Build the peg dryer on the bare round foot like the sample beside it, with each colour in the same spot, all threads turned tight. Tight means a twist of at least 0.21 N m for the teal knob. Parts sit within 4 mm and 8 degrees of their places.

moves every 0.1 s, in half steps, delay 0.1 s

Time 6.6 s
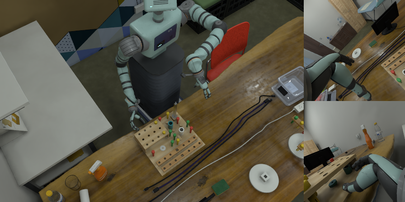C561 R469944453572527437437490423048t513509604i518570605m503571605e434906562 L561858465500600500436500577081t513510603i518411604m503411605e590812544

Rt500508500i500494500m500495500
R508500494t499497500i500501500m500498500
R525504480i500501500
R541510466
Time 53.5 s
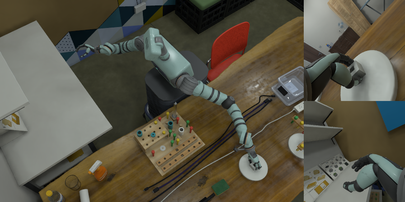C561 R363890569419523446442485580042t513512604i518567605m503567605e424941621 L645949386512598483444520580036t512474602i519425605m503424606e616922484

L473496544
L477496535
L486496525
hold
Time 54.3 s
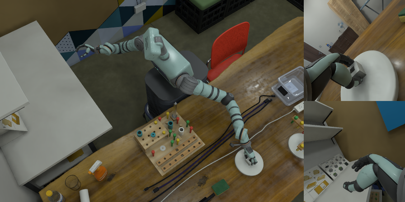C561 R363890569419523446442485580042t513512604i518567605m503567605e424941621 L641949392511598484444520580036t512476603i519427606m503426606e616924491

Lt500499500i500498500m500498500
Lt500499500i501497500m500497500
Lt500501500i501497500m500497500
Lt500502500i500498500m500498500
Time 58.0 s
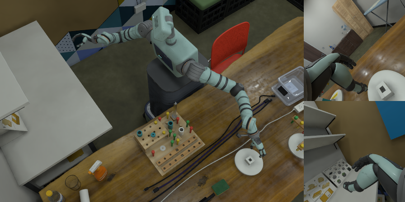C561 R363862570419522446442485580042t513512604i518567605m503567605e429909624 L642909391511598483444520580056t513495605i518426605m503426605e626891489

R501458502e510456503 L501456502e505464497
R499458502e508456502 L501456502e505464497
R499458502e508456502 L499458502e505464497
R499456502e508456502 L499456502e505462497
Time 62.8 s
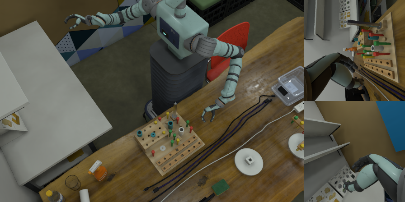C561 R363823570419522446442485580042t513512604i518567605m503567605e436865625 L574908445487575435599516498030t513482605i518439605m503439605e624860537

L425536566481556501500
L427536566481556501500
L425536566481556501500e496512484
L425536566482556499500e504510472
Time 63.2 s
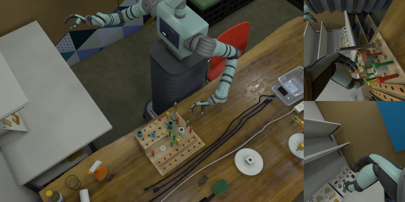C561 R363823570419522446442485580042t513512604i518567605m503567605e436865625 L557916459460564435590512457030t513482605i518439605m503439605e619865540

L427538564482554499500e496518472
R501498498 L428536562482554499500e487526473
L432532555484548499500
L447526532490532499500
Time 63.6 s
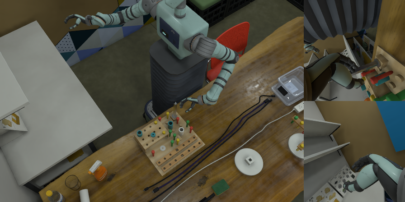C561 R363823570419523446442485580042t513512604i518567605m503567605e436865625 L540924474437556447566503425030t513482605i518439605m503439605e618868535

L465518513496518499500
L483508501498510499500
L496502499
hold
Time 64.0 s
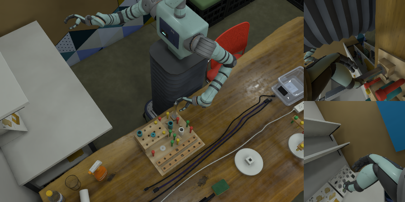C561 R363823570419523446442485580042t513512604i518567605m503567605e436865625 L533927477430554453556499417030t513482605i518439605m503439605e615873531

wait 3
L501498498
hold
L501498498
hold
hold
L488508490500502500500
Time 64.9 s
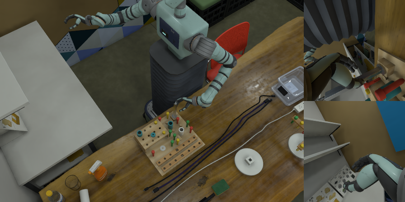C561 R363823570419523446442485580042t513512604i518567605m503567605e436865625 L533927477430554453556500417030t513482605i518439605m503439605e615873530

L476518481500506500500
L473518480
L476514483
L486508490
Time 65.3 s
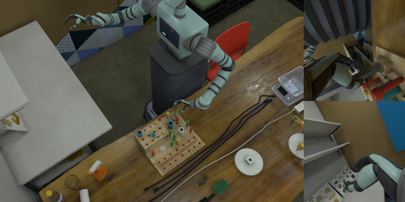C561 R363823570419523446442485580042t513512604i518567605m503567605e436865625 L529931474429554455554500416030t513482605i518439605m503439605e612876525

hold
hold
hold
hold
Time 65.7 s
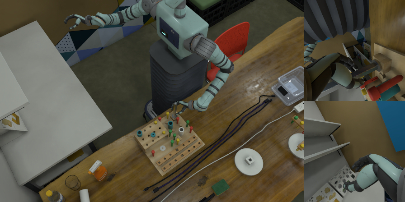C561 R363823570419523446442485580042t513512604i518567605m503567605e436865625 L527932472429554455554500416030t513482605i518439605m503439605e611878524

Lt500497500i500503500m500503500
Lt500495500i500505500m500505500
Lt500495500i500505500m500505500
Lt500495500i500505500m500505500
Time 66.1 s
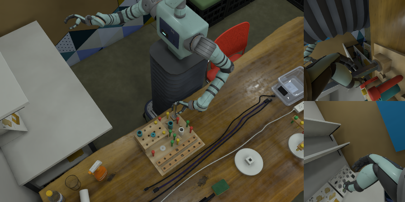C561 R363823570419523446442485580042t513512604i518567605m503567605e436865625 L527932472429554455554500416024t513479605i518442605m503443605e611878524

Lt500496500i500505500m500505500
Lt500496500i500505500m500505500
Lt500495500i500505500m500505500
Lt500499500i500505500m500505500
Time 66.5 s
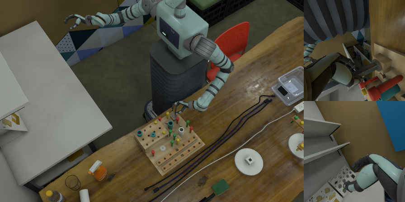C561 R363823570419523446442485580042t513512604i518567605m503567605e436865625 L527932472429554455554500416014t513475605i518448606m503448606e611878524

Lt500495498i500503499m500502499
Lt501486496i499508497m500503498
Lt502478492i499511495m500505497
Lt502478492i499512495m500506497
L500494500t502478491i500514494m501508496
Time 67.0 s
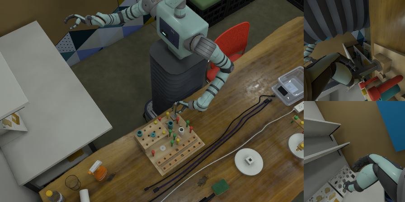C561 R363823570419523446442485580042t513512604i518567605m503567605e436865625 L527932472429554455554500416011t513473605i517449605m503449605e611878524

L500470500
L502440501m501508497
L504410499
L505392497
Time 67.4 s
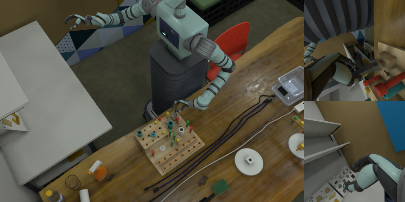C561 R363823569419523446442485580042t513512604i518567605m503567605e436865625 L527926472429554455554499416010t514473604i519450605m504449605e613876523

L518400489501496502500e540464493
L536418475501490502500e534464504
L559444461499478502500
L578468448499466502500
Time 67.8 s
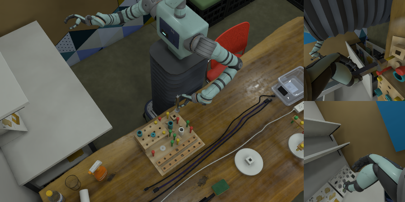C561 R363823570419523446442485580042t513512604i518567605m503567605e436865625 L532905470431555452557500418010t514472604i519450605m504449606e622867522

L591486439499460502500
L598494435500458500500
L603498432498458499500
L601498432498458499500
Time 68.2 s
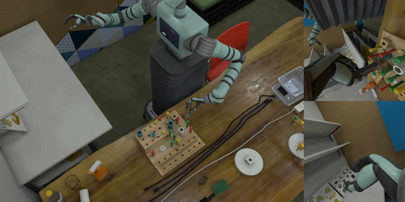C561 R363823570419522446442485580042t513512604i518567605m503567605e436865625 L551901456446555436577500436010t513473604i519450605m504449606e626861530

L601498432500456500500
L602498430500456500500
L602498430498458499500
L601498432498458499500
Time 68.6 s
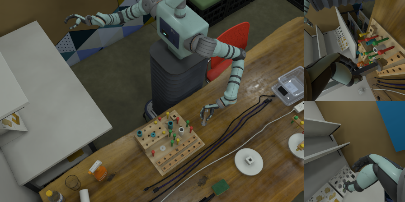C561 R363823570419522446442485580042t513512604i518567605m503567605e436865625 L573901440469554422593500463010t513473604i519450605m504449606e626860532

L602498430500456500500
L602498430500456500500
L599498431500458500500
L600498429501458498500e511498464
